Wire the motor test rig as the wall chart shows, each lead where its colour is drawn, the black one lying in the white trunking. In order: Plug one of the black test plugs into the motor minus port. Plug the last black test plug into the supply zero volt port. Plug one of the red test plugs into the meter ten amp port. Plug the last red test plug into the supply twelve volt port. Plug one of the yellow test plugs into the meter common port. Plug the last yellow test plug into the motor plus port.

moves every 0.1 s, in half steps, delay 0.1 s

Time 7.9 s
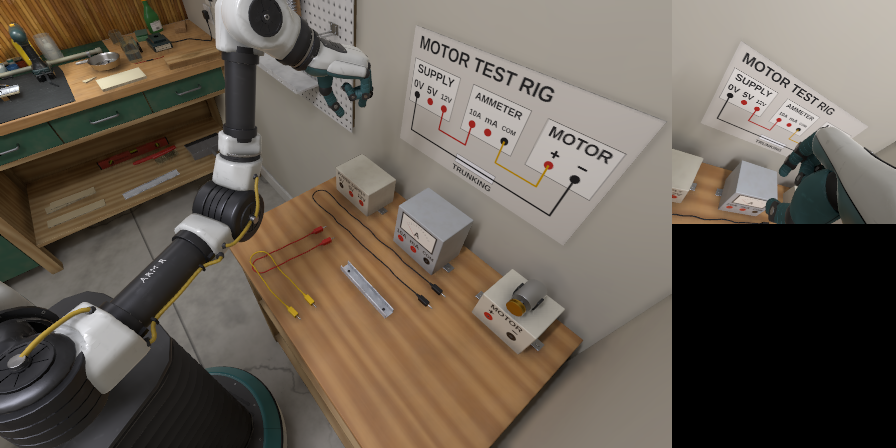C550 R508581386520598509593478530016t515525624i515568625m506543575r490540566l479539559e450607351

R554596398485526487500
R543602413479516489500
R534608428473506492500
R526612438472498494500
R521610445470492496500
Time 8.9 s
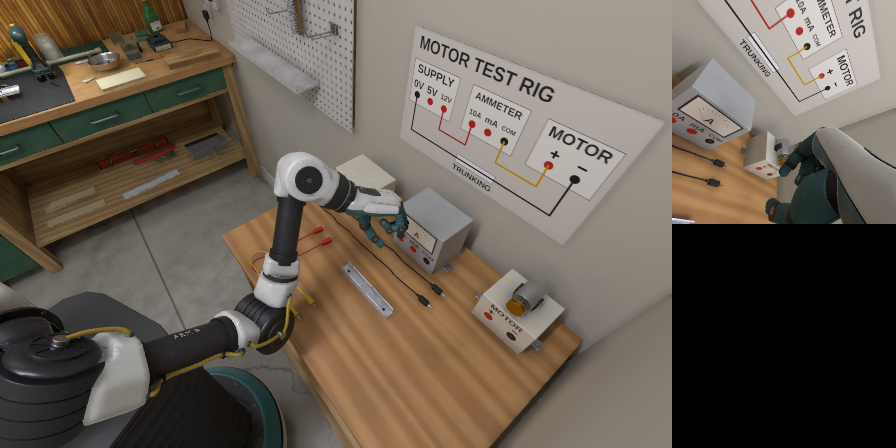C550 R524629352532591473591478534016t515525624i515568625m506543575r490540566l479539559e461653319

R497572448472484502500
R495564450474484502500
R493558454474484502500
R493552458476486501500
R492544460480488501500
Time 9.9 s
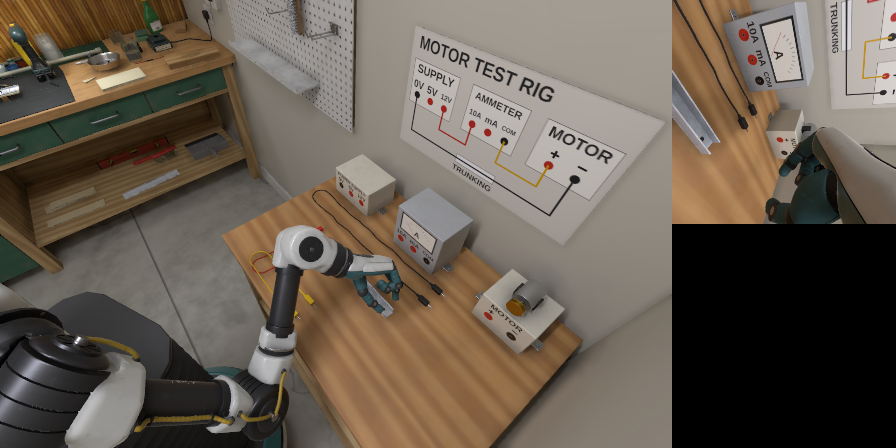C550 R523656330541576449580498561016t515525624i515568625m506543575r490540566l479539559e459669287

R495506490
R496502494
hold
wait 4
R498496502
hold
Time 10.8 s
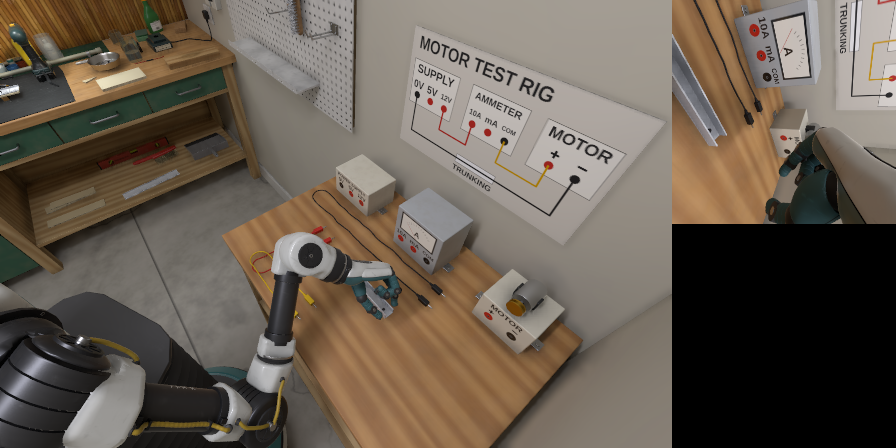C550 R523658329542574448578500562016t515525624i515568625m506543575r490540566l479539559e458670283

hold
hold
R513508511
R532522524
R551538541
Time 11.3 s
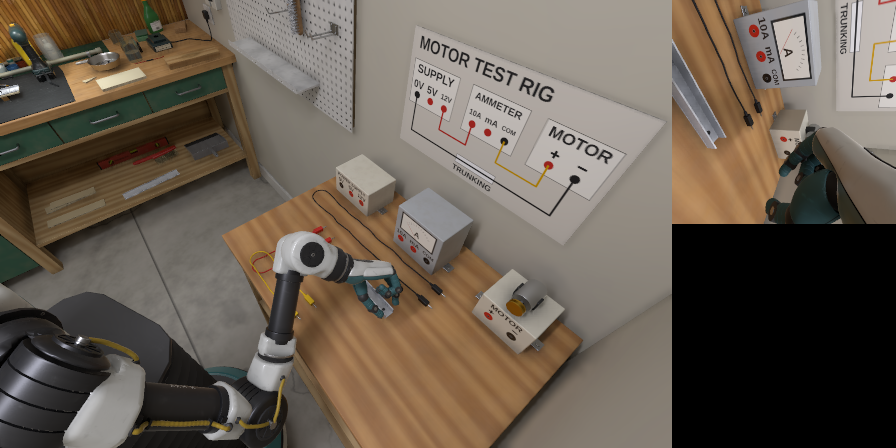C550 R524659330542574448578500562016t515525624i515568625m506543575r490540566l479539559e458669284

R561546548
R565548552
R567550552500498498500
R565548552
R563546548
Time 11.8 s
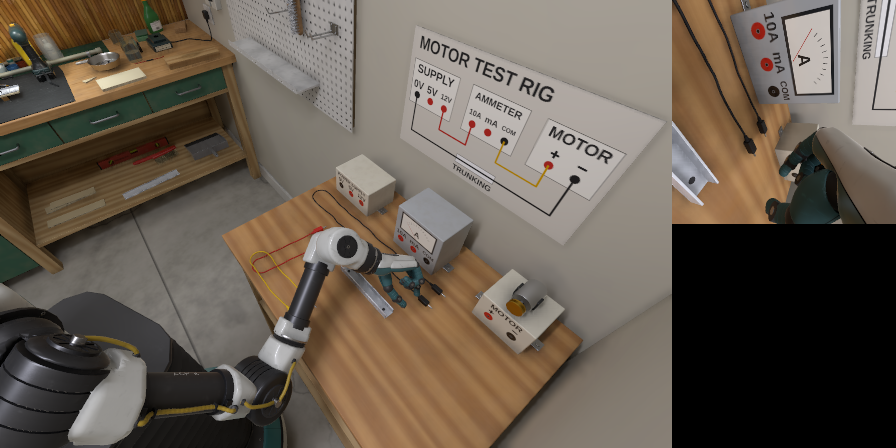C550 R540671342541574447578501562016t515525624i515568625m506543575r490540566l479539559e460667292

R553538541
R540530532
R521516519
hold
hold
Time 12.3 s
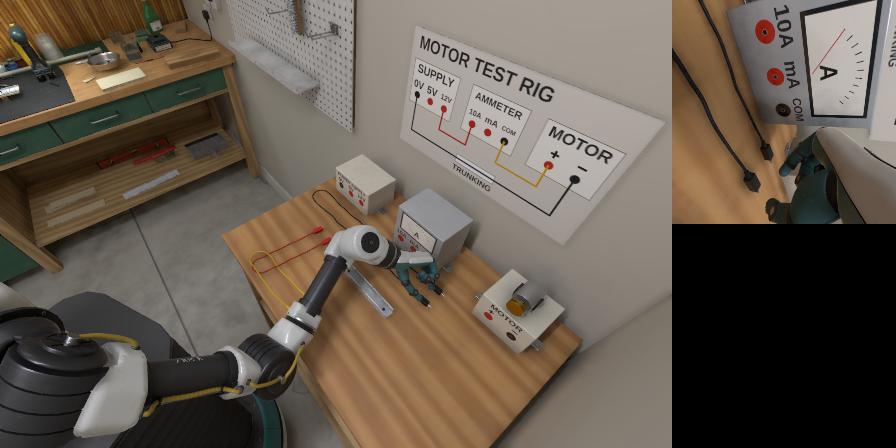C550 R550679349542574447578500562016t515525624i515568625m506543575r490540566l479539559e462663301

R498494498500500500500
hold
hold
R498510500
R496524500
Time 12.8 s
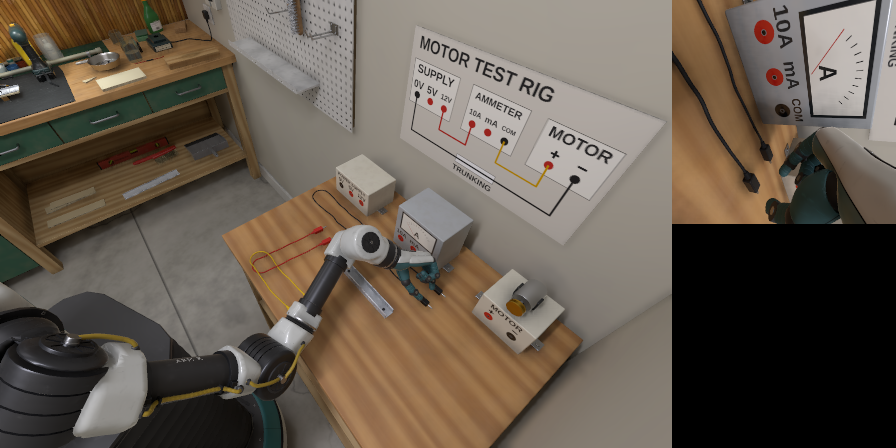C550 R550679349542574447578500562016t515525624i515568625m506543575r490540566l479539559e462663301

R496532498
R496528498
R498526498
R496524500
hold
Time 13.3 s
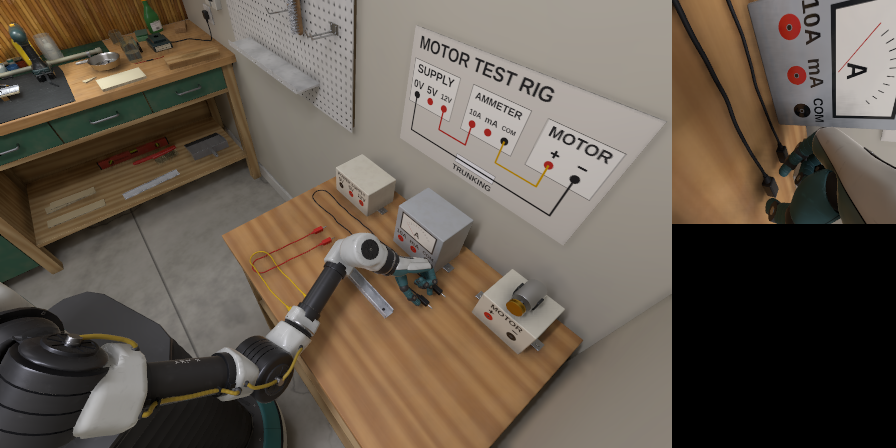C550 R550687349542574447578500562016t515525624i515568625m506543575r490540566l479539559e461664301

hold
R498496498
Rt500505500i500495500
hold
Rt500505500i500494500
Rt500505500i501494500
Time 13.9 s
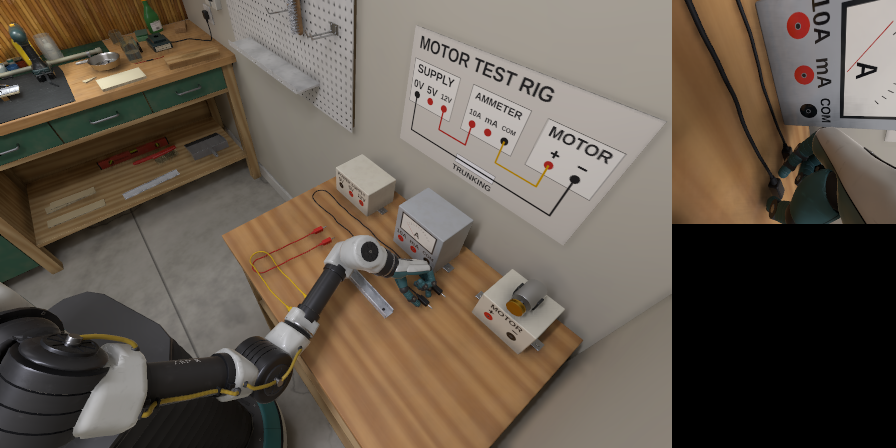C550 R550688349542574447578500562011t515528624i515565626m506543575r490540566l479539559e460664300

Rt500504500i501494500
Rt500504500i501494500
Rt499505500i500494500
Rt500503499i500497499m500500499
Rt501508497i501492497m500500498r500500498l500501499
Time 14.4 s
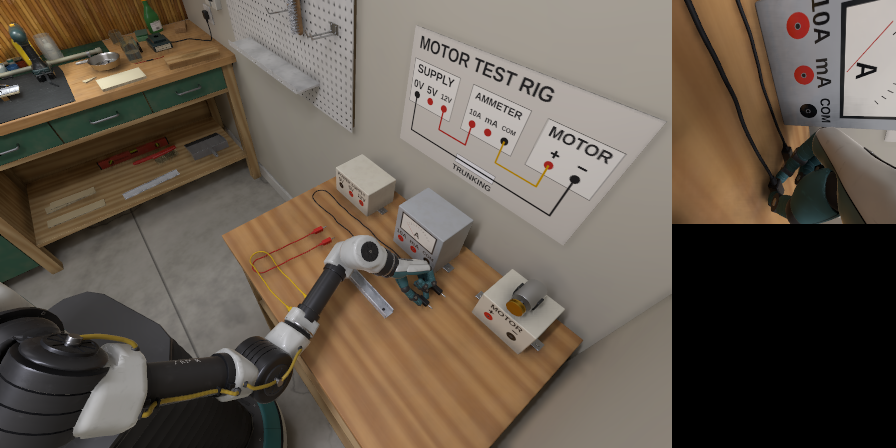C550 R550688349542574447578500562003t515533625i516558626m506543575r490540566l479539559e460664300

Rt502513495i503487494m500500497r500500497l500500497
Rt502514495i503486494m500500497l501500497
Rt501515496i502486495m500500497r500500497l501501497
R498494500m500500497r500500497l501501498
R498476500m500500497l500500498
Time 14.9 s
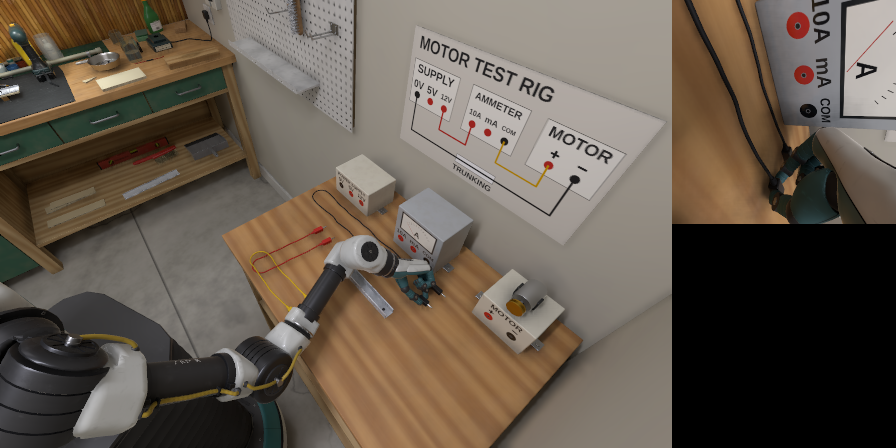C550 R550688349542574447578500562001t515534624i517557625m506544572r490540563l479539557e460664300

R498456500t502514495m500500497r500500497l500500498
R498442498
R496446498m500500497r500501497l500501498
R498464498
R498482500
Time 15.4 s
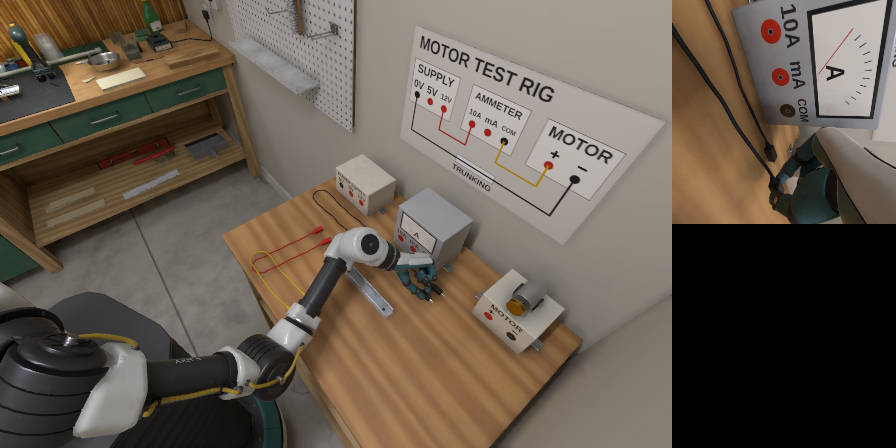C550 R550681350542574447578500562001t515535624i516557626m506544568r490540559l479540553e462663301

Rm500500497r500501498l500501499
hold
hold
Rm500501499r500501499l500501499
hold
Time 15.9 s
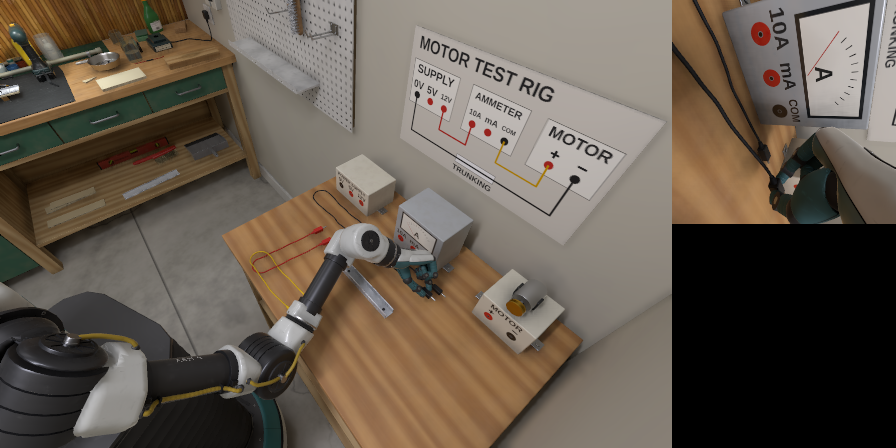C550 R550678350542574447578500562001t515535624i516557626m506544563r490542557l478541552e462662302

hold
hold
hold
hold
hold
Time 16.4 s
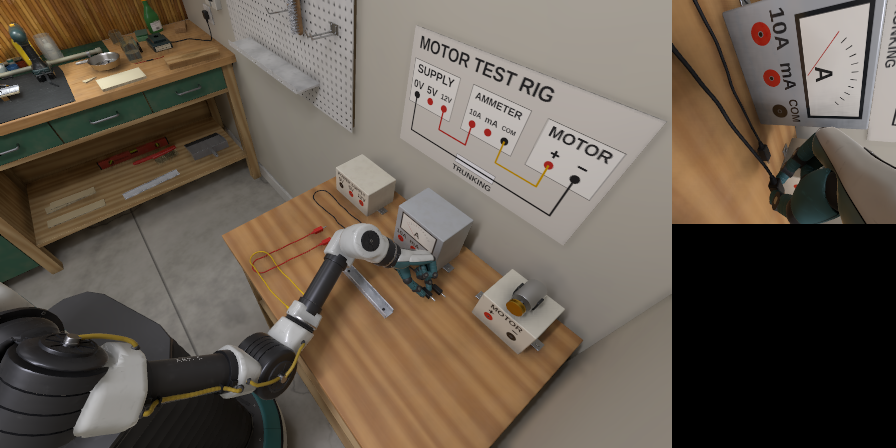C550 R550678350542574447578500562001t515535624i516557626m506545563r490542556l478542551e462662302

R471496518496500500500
R444496538494500500500t503518494i503482493r499501500
R415496559492500500500t504519493i504481492
R406496566490500501500
R398496570488500501500
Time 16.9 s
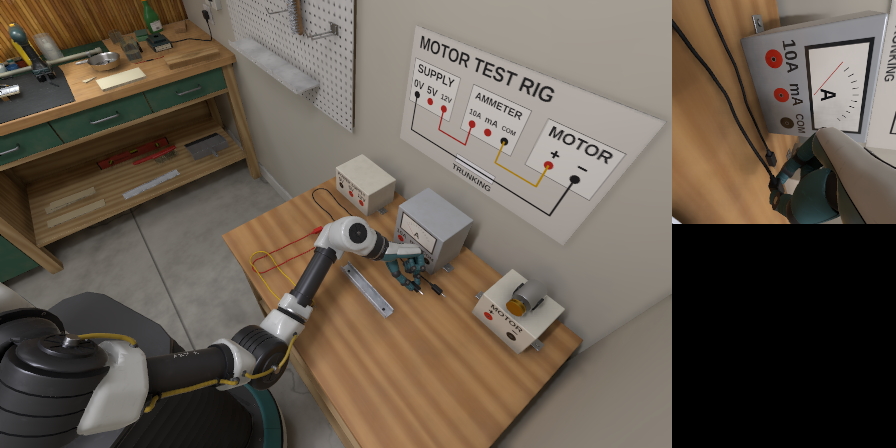C550 R542678355542572445578502562001t515535624i517557626m506545563r490543556l478542551e456664307

R398498570488502501500
R396498573488502501500t506518493i497481491
R396498573488502501500
R398498570488500501500t508518493
R398500570488500503500t509518493i495480490
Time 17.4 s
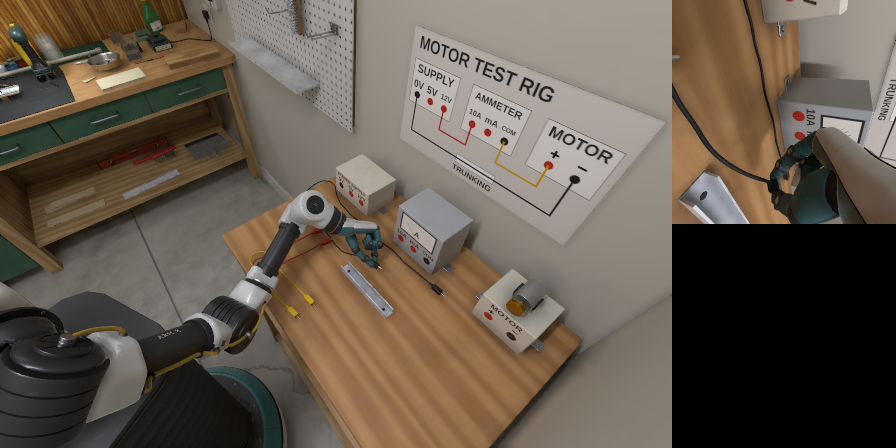C550 R518678372541567438579509561000t513537623i525555625m506545563r489543556l478542551e439662323

R398504570488500503500
R404510566488502503500t510518493
R426518541490502501500i501482493
R458520509492502500500i503484493
R500516468496500500500t501521492
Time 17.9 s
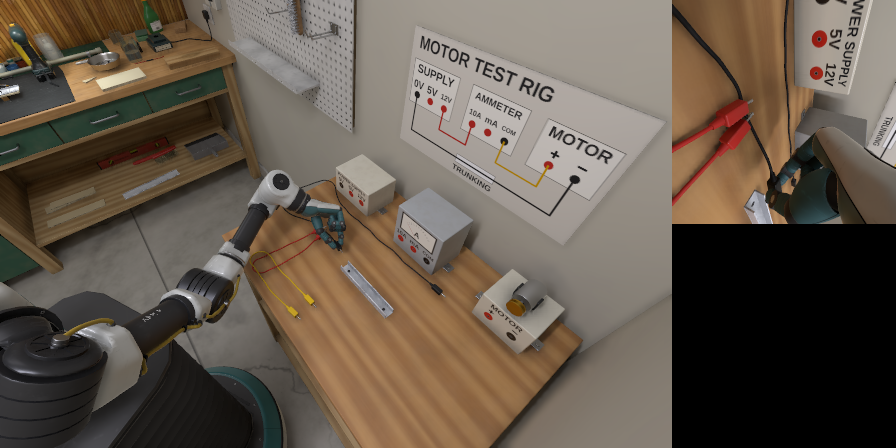C550 R496680388539561431579516559001t521534624i516556625m506545563r489543556l478542551e426655335

R531508444t499520493i503483493
R548502429
R552498429t498519493i503482492
R550496429
R550496431
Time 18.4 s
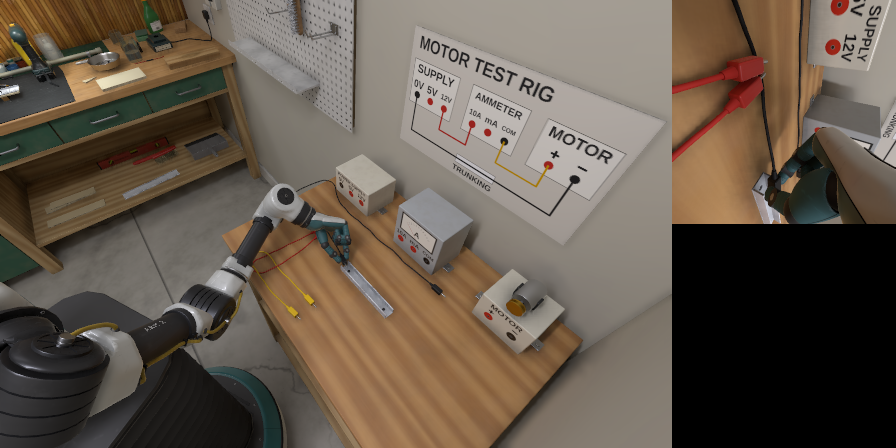C550 R501683378539560430579517559001t521535624i516557625m506545563r489543556l478542551e428662327

R550496429t499518493i500480491
R550496431
R550496429
R550496429
R550496429
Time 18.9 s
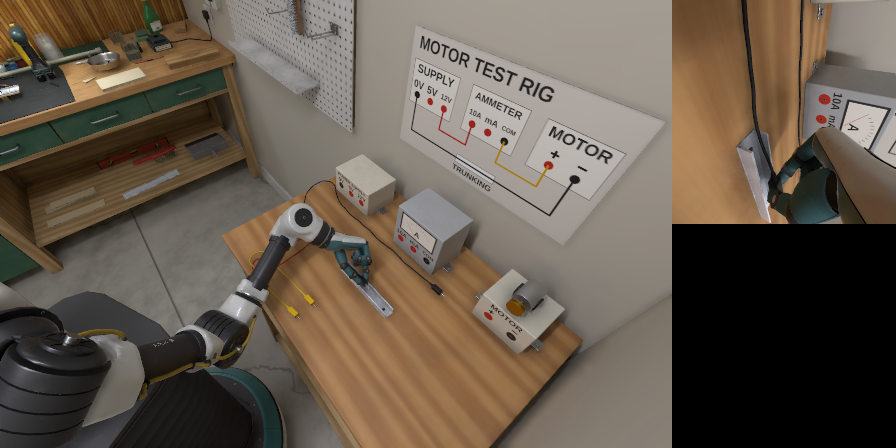C550 R514683360539560431579517559001t518535624i516557625m506545563r489543556l478542551e436668315

R550496431
R550496429
R550494429
R550494429
R550494431
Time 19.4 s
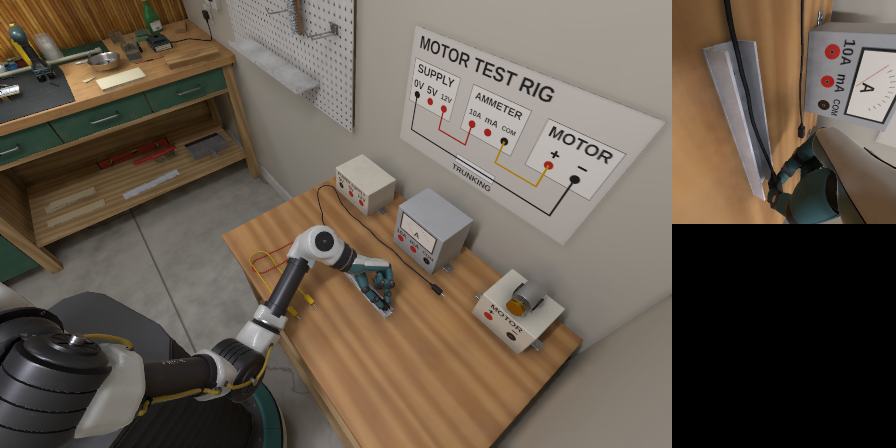C550 R525683344539560430579517559001t518535624i516557625m506545563r489543556l478542551e447671301

R550496433498496500500
R548496437496488502500
R541496451492476504500
R532494466490466505500
R527494478488460507500t500519493i503481492
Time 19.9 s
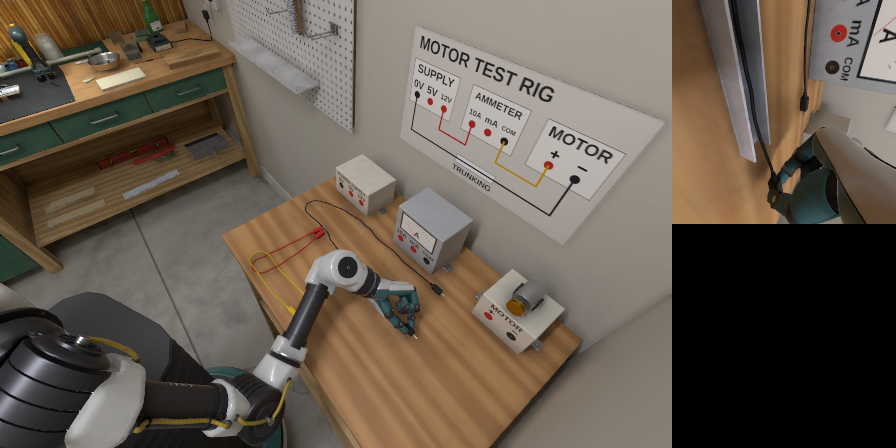C550 R539683328543559432574520564001t518535624i516557625m506545563r489543556l478542551e458670283

R527494480488458507500
R527494480488460507500
R527494478488460507500
R527494478488460507500
R527494478486458507500
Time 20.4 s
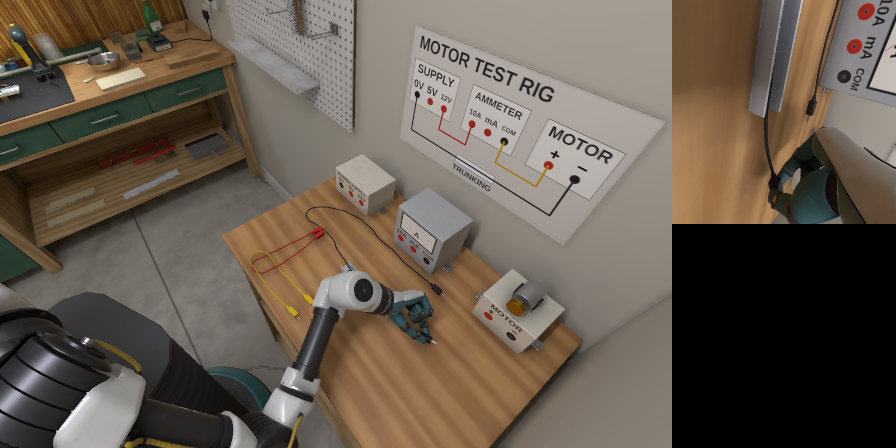C550 R546682324559556442551529581001t517535624i516557625m506545563r489543556l478542551e466664266

R529494480486458507500
R531492482488460507500
R535488486488460507500
R539486488489460509500
R543484489489460509500
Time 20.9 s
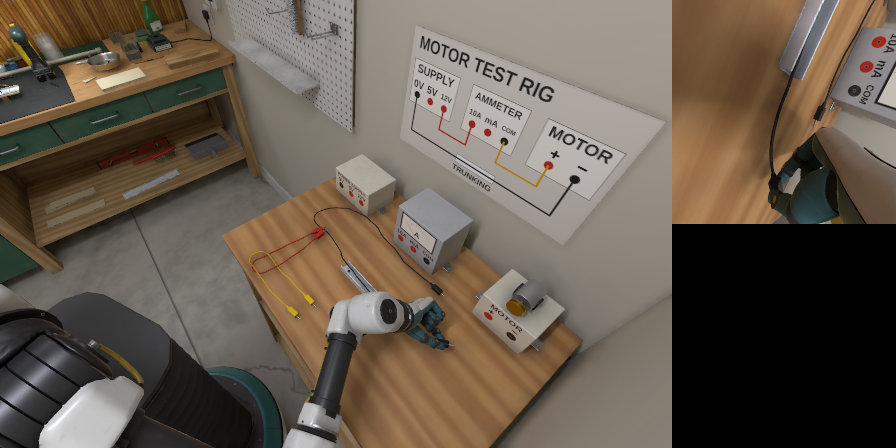C550 R554681320574554460517542589001t517535624i516557625m506545563r489543556l478542551e477648249

R546482491488458507500
R548482493488458507500
R548482495488460507500
R550482493489460509500
R550482493487460509500t500518493i504480492
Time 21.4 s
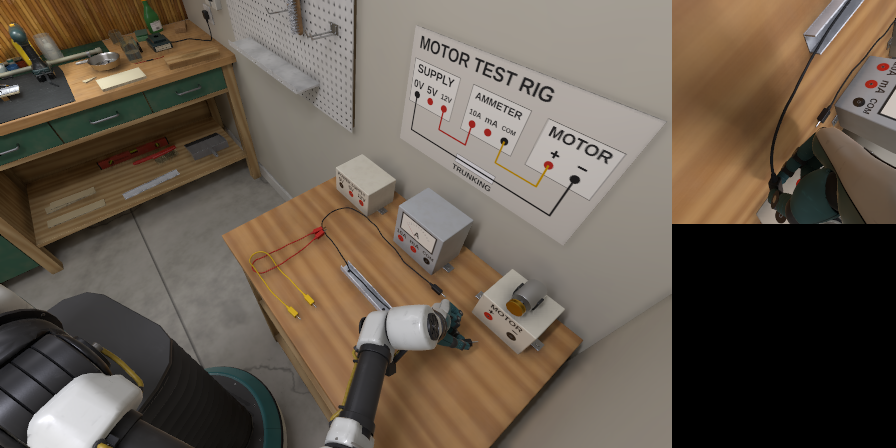C550 R566678318581556481485551585001t517535624i516557625m506545563r489543556l478542551e487629243

R552480493486458507500
R546482493488460507500
R538484494490464507500t505518494
R528486496492472504500t509517494i493484492
R514490499494484502500t507516495i492486494
